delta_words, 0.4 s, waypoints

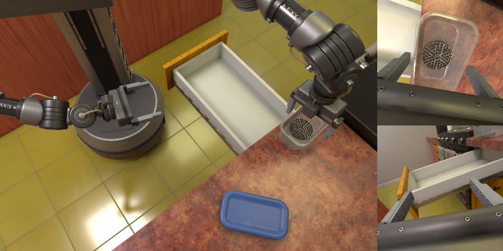R -122 717 445, 92 14 37, 37 0 -93, 110. L 329 666 338, 8 99 -9, 64 -12 -76, 110. Camera 1594, -1 90 44, 100 1 0

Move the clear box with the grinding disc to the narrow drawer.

R down 1 away 1 tipaway 0 L right 0 tipaway 0 close 28
